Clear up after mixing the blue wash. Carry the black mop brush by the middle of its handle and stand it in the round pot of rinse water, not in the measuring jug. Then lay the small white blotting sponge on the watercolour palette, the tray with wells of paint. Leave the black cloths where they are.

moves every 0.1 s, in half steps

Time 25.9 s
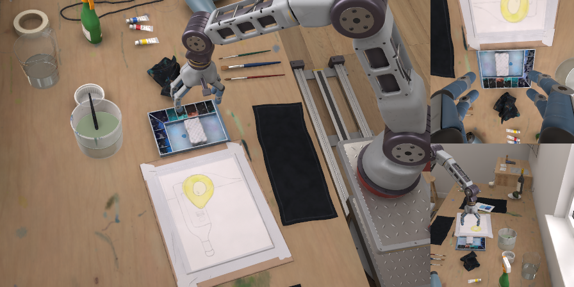C556 R504794484500600500404500470091t518447647i518553647m482553647r482447646e582684461

done
